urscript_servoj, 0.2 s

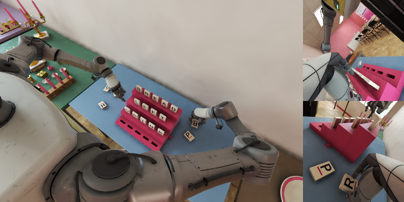R joints 56 55 -96 59 -36 55 67, 588 -312 42, -3 -3 -100, -15 99 -3, 22, tips 14 23 134, 17 74 135, 7 48 68, -11 47 60. L joints 39 66 -76 107 -39 41 58, 414 128 169, 9 -48 -88, 43 81 -40, 36, tips 13 -15 134, 16 -86 135, 7 -47 80, -11 -44 71. Torso joints 812. Base. Camera 133 -308 852, 44 33 -83, 58 -81 -2
servoj([0.9760, 0.9520, -1.6722, 1.0238, -0.6271, 0.9685, 1.1646]) # right
rq_move(202) # right
set_thumb([0.014, 0.023, 0.134]) # right
set_index([0.017, 0.074, 0.135]) # right
set_middle([0.007, 0.048, 0.068]) # right
set_ring([-0.011, 0.047, 0.060]) # right
servoj([0.6893, 1.1577, -1.3343, 1.8760, -0.6721, 0.7143, 1.0172]) # left
rq_move(167) # left
set_thumb([0.013, -0.015, 0.134]) # left
set_index([0.016, -0.086, 0.135]) # left
set_middle([0.007, -0.047, 0.080]) # left
set_ring([-0.011, -0.044, 0.071]) # left
set_torso([0.812])
set_base([0.000, 0.000, 0.0000])

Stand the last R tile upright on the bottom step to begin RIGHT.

servoj([0.9471, 0.9854, -1.6599, 1.0253, -0.6204, 0.9933, 1.1081]) # right
rq_move(239) # right
set_thumb([0.015, 0.040, 0.131]) # right
set_index([0.018, 0.058, 0.131]) # right
servoj([0.8730, 1.1323, -1.4724, 1.6711, -0.7166, 0.9456, 1.1626]) # left
rq_move(168) # left
set_thumb([0.012, -0.015, 0.134]) # left
set_ring([-0.011, -0.044, 0.072]) # left
set_base([0.000, 0.000, 0.0002])
